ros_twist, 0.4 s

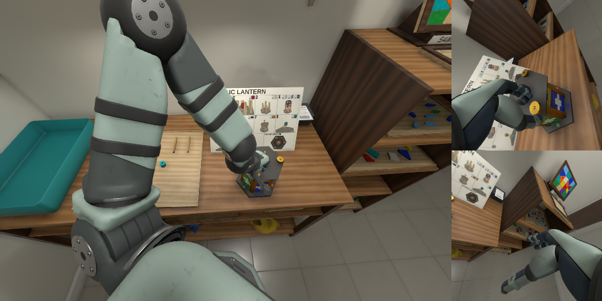R 404 -253 422, 1 0 -100, 100 0 1, 81, tips 13 -10 103, 18 89 104, 3 90 105, -11 90 102. L 415 108 179, 0 1 -100, -99 16 0, 34, tips 13 -16 104, 20 -62 105, 5 -62 105, -8 -34 55. Base. Head 33 53. Camera 116 39 683, 51 33 -80, 55 -84 0

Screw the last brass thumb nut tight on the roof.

right_twist: {linear: {x: -0.001, y: -0.002, z: 0.000}, angular: {x: 0.00, y: 0.00, z: 0.00}}
right_gripper: {position: 0.081}
right_thumb: {thumb_x: 0.000, thumb_y: 0.000, thumb_z: 0.000}
right_index: {index_x: 0.000, index_y: 0.000, index_z: 0.000}
right_middle: {middle_x: 0.000, middle_y: 0.000, middle_z: 0.000}
right_ring: {ring_x: 0.000, ring_y: 0.000, ring_z: 0.000}
left_twist: {linear: {x: 0.004, y: -0.001, z: -0.001}, angular: {x: 0.00, y: 0.00, z: 1.74}}
left_gripper: {position: 0.034}
left_thumb: {thumb_x: 0.000, thumb_y: 0.000, thumb_z: 0.000}
left_index: {index_x: 0.000, index_y: 0.000, index_z: 0.000}
left_middle: {middle_x: 0.000, middle_y: 0.000, middle_z: 0.000}
left_ring: {ring_x: 0.000, ring_y: 0.000, ring_z: 0.000}
cmd_vel: {linear: {x: 0.000, y: 0.000}, angular: {z: 0.000}}
head: {pan: 0.00, tilt: 0.00}
